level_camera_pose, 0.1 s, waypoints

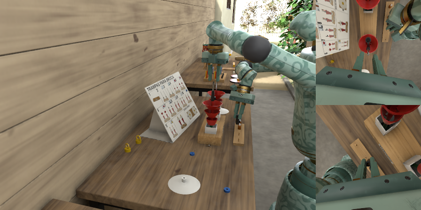R 389 484 1204, -22 94 -25, -75 0 66, 13. L 254 280 1174, 0 100 0, 86 0 -52, 26. Base. Camera 1344, -1 33 95, 100 2 0
R597621551478594475425500566013 L563570544500600500586500448026 B500500500

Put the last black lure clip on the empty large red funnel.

R596616553478594474425501567010 L564566543500600500585500448026
